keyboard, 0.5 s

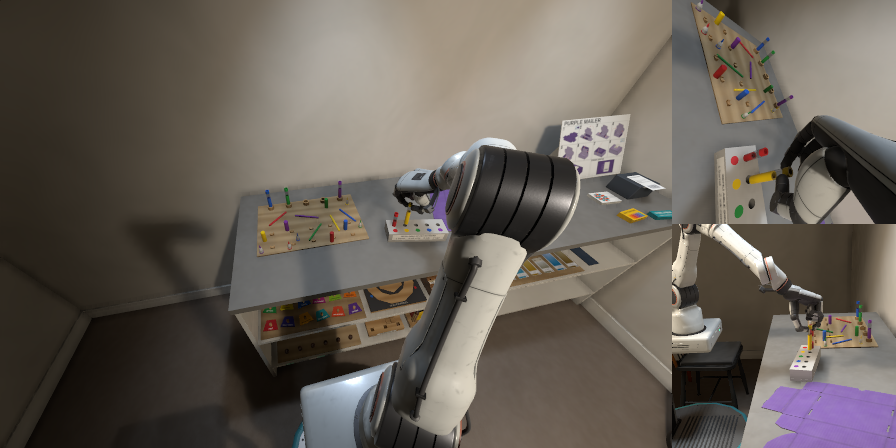R 277 584 703, 22 94 26, -69 -4 72, 2, tips 25 48 154, 26 79 157, 9 64 89, -15 61 79, -32 60 72. Base. Camera 1519, 0 69 72, 100 0 0

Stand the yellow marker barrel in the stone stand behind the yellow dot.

> f15 i1 x2 thumb 0 0 1 index 0 -1 0
